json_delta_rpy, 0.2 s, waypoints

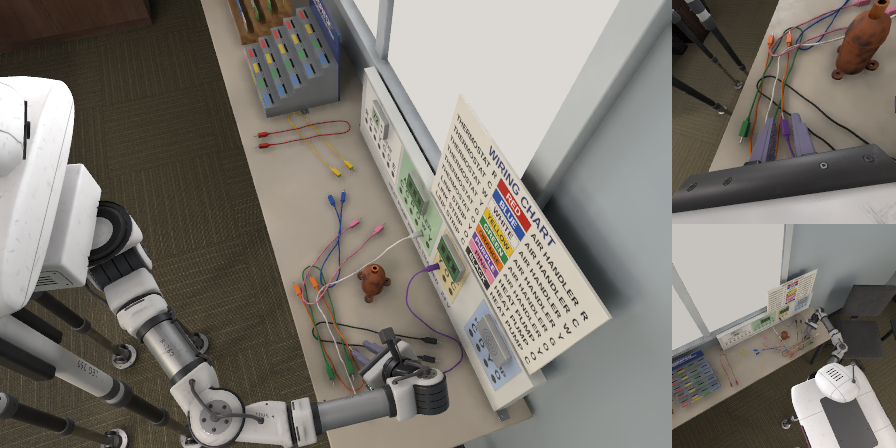R 703 -172 837, -40 58 -71, 82 57 0, 22. Base. Camera 609 -462 1850, 6 52 -85, 99 -12 0

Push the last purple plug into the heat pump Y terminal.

{"arm": {"position": {"x": -0.4, "y": -0.4, "z": -20.3}, "rotation": {"roll": -0.1, "pitch": 0.0, "yaw": 0.5}}}
